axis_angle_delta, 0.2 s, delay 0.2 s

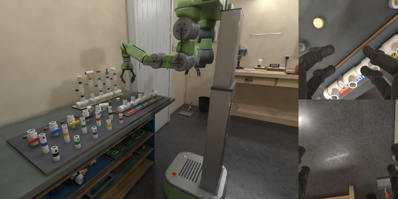R 260 -543 165, 0 0 -100, 99 -16 0, 126, tips 18 -74 147, 18 74 147, -18 74 147, -18 -74 147. L 555 149 183, 0 0 -100, -71 -71 1, 42, tips 18 29 147, 18 -29 146, -18 -29 146, -18 29 146. Base. Camera -232 1053 417, 52 -80 -31, -84 -54 -2

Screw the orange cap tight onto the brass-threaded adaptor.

right position: 0.1 0.0 -0.1; rotation: -0.62 0.79 0.02 0.1; middle: 0.0 0.0 0.0
left position: 1.5 -0.6 -1.6; rotation: 0.77 0.62 -0.14 0.1; gripper: 4.2; thumb: 0.0 0.0 0.0; index: 0.0 0.0 0.0; middle: 0.0 0.0 0.0; ring: 0.0 0.0 0.0
base: 0.0 0.0 0.0
